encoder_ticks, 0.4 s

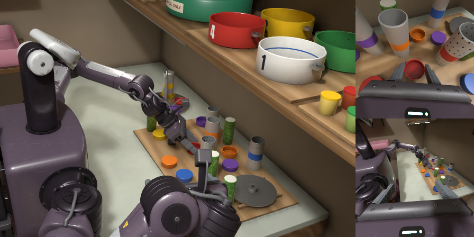R joints 88 119 -41 116 -76 87 -122, 254 -321 327, 21 91 -36, 98 -22 0, 110. L joints 108 65 -110 118 -42 -12 -70, 568 170 32, 62 -35 -71, -49 -87 0, 53. Torso joints 529. Base. Camera -41 -868 827, 40 77 -50, 90 -43 5
3044,3402,1582,3367,1182,3042,659,110,3274,2785,802,3387,1575,1911,1248,53,529,0,0,2048

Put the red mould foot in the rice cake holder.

3045,3402,1582,3367,1182,3042,659,110,3287,2791,812,3385,1546,1905,1279,44,529,0,0,2048
